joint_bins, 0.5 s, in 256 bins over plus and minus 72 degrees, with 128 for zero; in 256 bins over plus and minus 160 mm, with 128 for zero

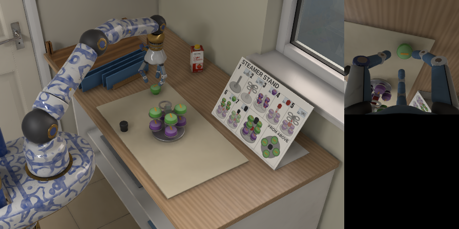R joints -28 58 -18 50 16 78 36, 625 208 84, -8 -2 -100, 92 -39 -7, 53, tips 0 -35 146, 30 17 146, -30 17 147. Torso joints 508. Camera -224 -1160 1192, 44 64 -63, 82 -57 0

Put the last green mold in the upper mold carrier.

128 131 128 124 128 129 129 95 128 128 128 128 128 128 128 128 128 128
